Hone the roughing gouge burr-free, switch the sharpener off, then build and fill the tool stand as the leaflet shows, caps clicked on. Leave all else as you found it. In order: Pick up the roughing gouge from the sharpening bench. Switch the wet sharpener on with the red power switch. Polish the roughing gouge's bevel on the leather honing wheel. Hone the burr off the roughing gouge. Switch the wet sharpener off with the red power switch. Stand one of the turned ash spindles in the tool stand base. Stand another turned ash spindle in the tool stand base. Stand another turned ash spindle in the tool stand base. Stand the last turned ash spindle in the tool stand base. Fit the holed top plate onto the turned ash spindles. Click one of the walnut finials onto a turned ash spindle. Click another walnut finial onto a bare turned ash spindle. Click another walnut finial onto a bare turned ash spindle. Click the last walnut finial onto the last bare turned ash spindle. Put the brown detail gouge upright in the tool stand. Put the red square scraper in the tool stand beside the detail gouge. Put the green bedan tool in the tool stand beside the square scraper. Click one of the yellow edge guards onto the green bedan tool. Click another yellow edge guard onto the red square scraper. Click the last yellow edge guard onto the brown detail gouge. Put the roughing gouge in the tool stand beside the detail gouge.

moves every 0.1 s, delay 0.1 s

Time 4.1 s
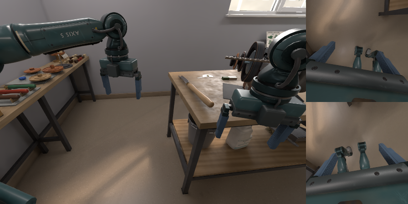C533 R556568303500600499596500472110e615523258 L470560350501600501596500473110e409516309 E516532

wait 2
L502501499500500499500
L505503498499499497500
L508504497499498494500
L511505496498497492500
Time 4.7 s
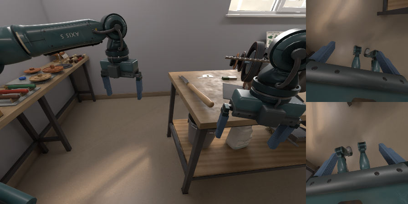C533 R556568303500600499596500472110e615523258 L472561349505600500596495474110e408517309 E516532

L514506494497497490500
L517506492497496488500e492506498
L520505491496494485500e491506497
L522504489494493483500e490509497
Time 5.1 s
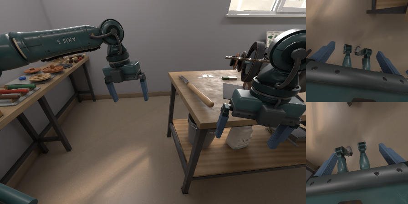C533 R556568303500600499596500472110e615523258 L480563346524597496595476481110e405520308 E516532

L524502488493491482500e489511497
L526499487492490481500e488512496
L527495487490488479500e487513495
L526491487488486478500e486514494
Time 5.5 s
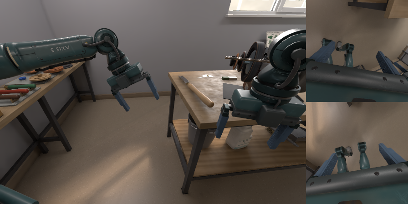C533 R556568303500600499596500472110e615523258 L491563341552585490585448501110e400525307 E516532

L525486488486485476500e484515492
L524480490484483475500e484514491
L521475493482481475500
L518470496478479474500
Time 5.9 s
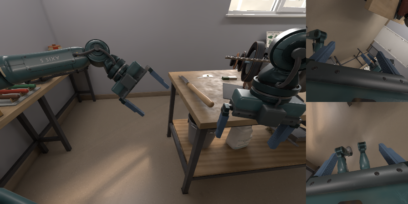C533 R556568303500600499596500472110e615523258 L502555336582557491556425535110e393531303 E516532

L513466501475478474500
L508461507471477474500
L503458513467476473500
L498456520463476472500
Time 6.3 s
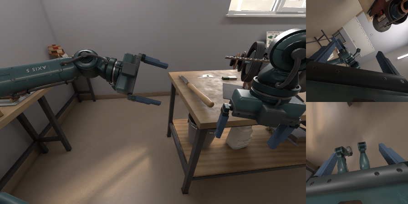C533 R556568303500600499596500472110e615523258 L506537339598518508505439579110e388536298 E516532

L492455525458477470500
L486456529454478468500
L481461531453480467500
L477467532453483466500
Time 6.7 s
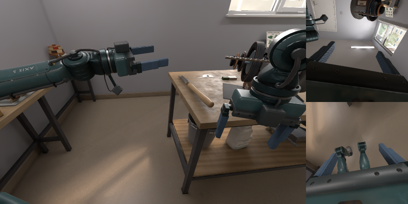C533 R556568303500600499596500472110e615523258 L500519351591487540461511592110e385536295 E516532

L474473531453485465500
L472481530454486465500e498495497
L471488526457486464500e499492497
L470495523459486464500e500494498
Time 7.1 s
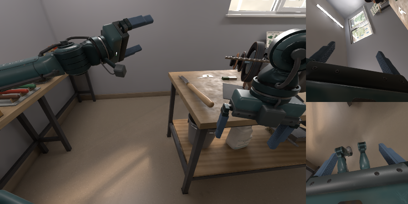C533 R556568303500600499596500472110e615523258 L488510364569481570473583549110e384534294 E516532

L470503520460486464500e500497499
L470508516461485464500e500495499
L470513511463484464500e500493498
L469519506465483465500e499495497
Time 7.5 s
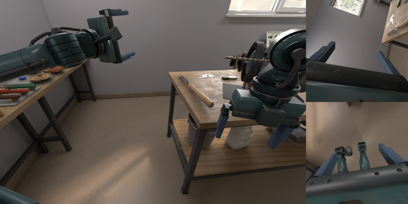C533 R556568303500600499596500472110e615523258 L474513371544498590524597491110e384532293 E516532

L469523503467481467500e499497498
L468527499469478468500e499497498
L467530494470476470500e499498498
L464533490470475472500e497498495
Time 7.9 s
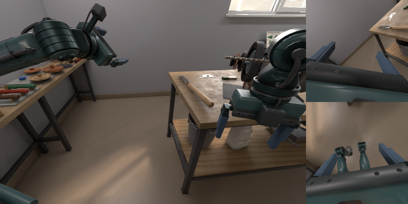C533 R556568303500600499596500472110e615523258 L460525370520527594573560468110e383531291 E516532

L462536486470473475500e496500495
L461537481470472478500e496500494
L461536476471472481500
L462534473473473484500
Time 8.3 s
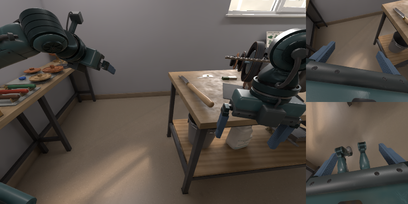C533 R556568303500600499596500472110e615523258 L443541362499563577598517487110e381532288 E516532

L466530472474475487500
L470526472476478490500
L474522473478481492500
L477518474480484493500
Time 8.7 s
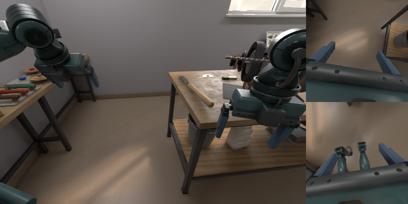C533 R556568303500600499596500472110e615523258 L429553349491588547598500518110e378535285 E516532

L481514476483487495500
L485511478485489496500
L488508482487491496500
L491506485490493497500
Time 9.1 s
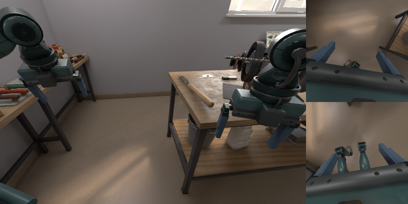C533 R556568303500600499596500472110e615523258 L422558339492597524594499535110e376537282 E516532

L493504489493495498500
L496502493495497499500
L498501497
hold
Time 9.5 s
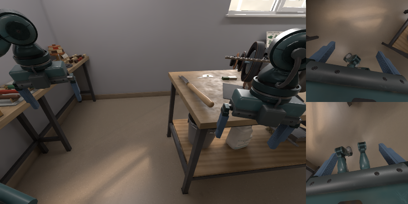C533 R556568303500600499596500472110e615523258 L420559336493598516592500540110e376538281 E516532

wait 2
R498500499500501501500
R495501498499501503500
R491501496498502506500
R487501494497504509500e502501498
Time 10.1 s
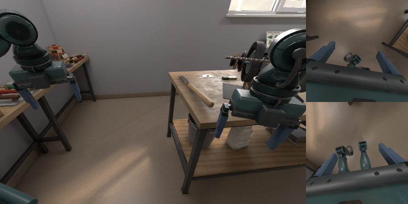C533 R555568303497600498596503471110e616524258 L420559336493598516592500540110e376538281 E516532

R482501492495506511500e502499497
R478500491493507513500e502502498
R474498491492509516500e502505499
R470495490490511518500e502506500
